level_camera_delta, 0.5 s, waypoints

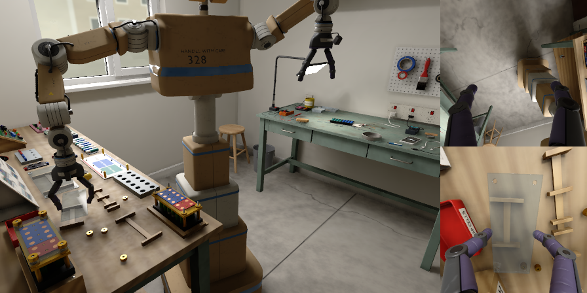R -490 515 795, 0 100 0, 90 0 44, 71, tips 0 -45 146, 0 42 147. L 354 128 1030, 0 100 0, -91 0 -41, 126, tips 0 75 146, 0 -74 147. Base. Camera 1371, 0 36 93, 100 0 0

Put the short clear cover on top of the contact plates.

R510431500500500500485t500509499i500488499 L500500500500500500500 B500500500
